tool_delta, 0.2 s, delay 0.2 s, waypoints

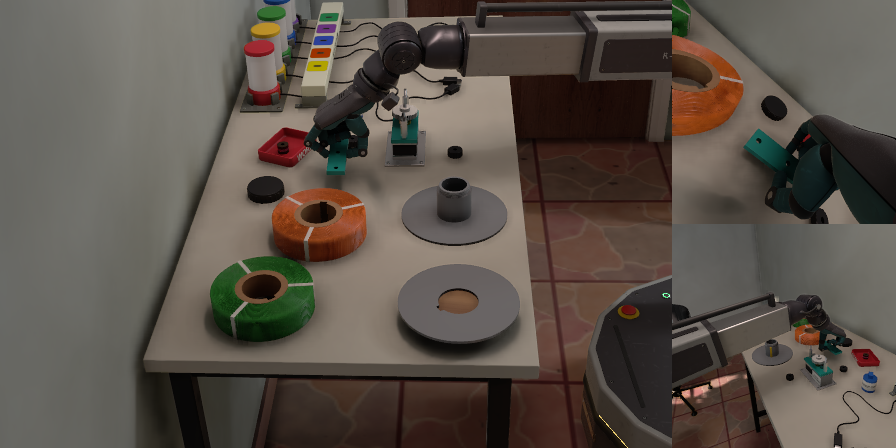R -54 920 1521, 0 100 0, -100 0 6, 8, tips 18 27 104, 17 69 105, 7 32 73, -8 28 67, -17 31 58. Base. Camera 954, -4 57 82, 100 6 0

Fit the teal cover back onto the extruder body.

R464451434500500500492t501508497i501492497m500501498r500500497l501500499 B500500500
